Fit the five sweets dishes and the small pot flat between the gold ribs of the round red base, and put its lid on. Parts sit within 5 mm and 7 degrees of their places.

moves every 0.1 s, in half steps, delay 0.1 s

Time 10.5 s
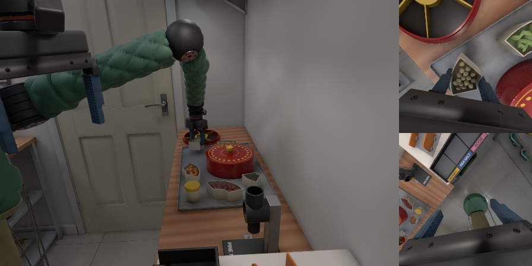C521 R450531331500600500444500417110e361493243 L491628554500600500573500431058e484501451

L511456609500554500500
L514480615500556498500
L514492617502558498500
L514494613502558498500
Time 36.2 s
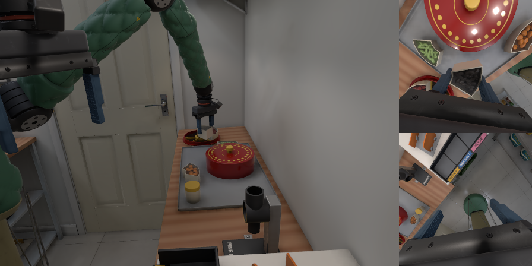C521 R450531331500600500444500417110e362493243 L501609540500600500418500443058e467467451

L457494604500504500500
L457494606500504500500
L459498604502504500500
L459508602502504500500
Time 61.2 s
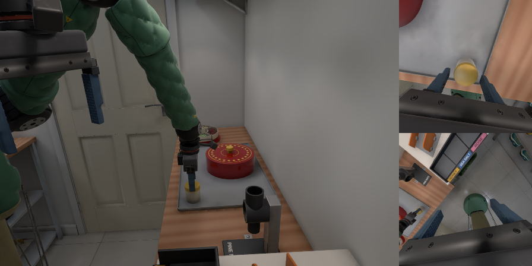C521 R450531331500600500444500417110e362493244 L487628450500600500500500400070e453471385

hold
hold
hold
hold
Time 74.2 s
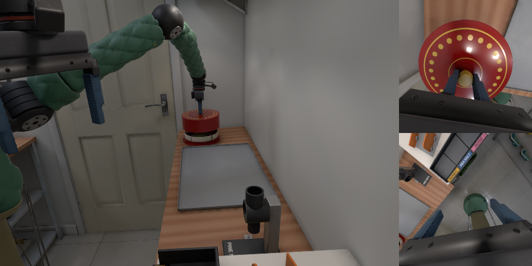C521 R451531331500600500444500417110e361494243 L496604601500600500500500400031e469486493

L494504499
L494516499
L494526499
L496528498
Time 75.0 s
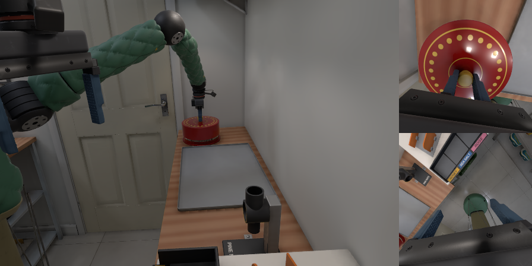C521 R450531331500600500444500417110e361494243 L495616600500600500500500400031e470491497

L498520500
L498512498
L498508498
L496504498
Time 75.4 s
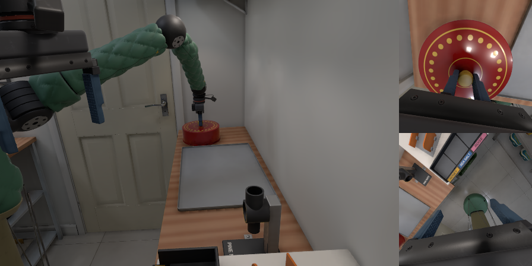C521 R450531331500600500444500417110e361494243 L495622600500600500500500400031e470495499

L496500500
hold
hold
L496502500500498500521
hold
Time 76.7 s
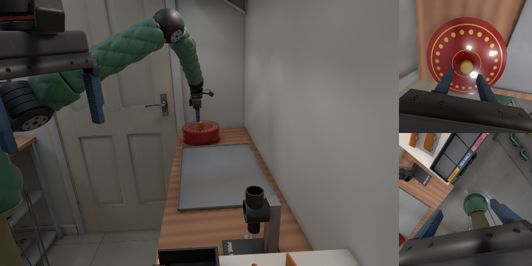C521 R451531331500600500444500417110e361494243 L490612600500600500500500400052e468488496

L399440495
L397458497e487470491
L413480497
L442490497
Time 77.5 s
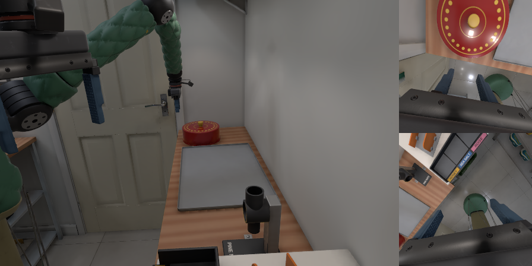C521 R450531331500600500444500417110e361494243 L464598599500600500500500400052e462474493

hold
hold
hold
hold
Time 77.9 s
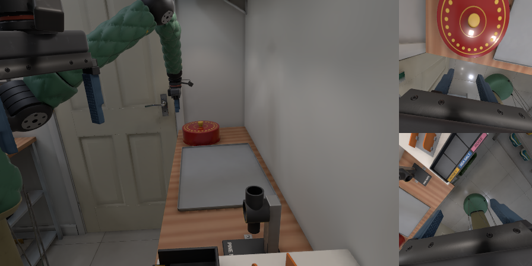C521 R450531331500600500444500417110e361494243 L464598599500600500500500400052e462474493

hold
hold
hold
hold
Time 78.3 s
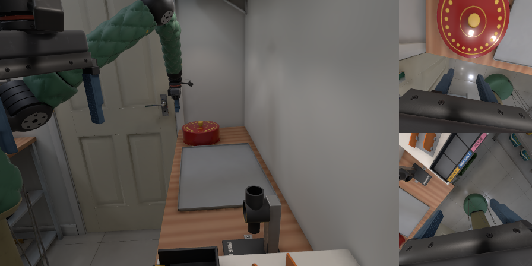C521 R450531331500600500444500417110e361494243 L464598599500600500500500400052e462474493

done
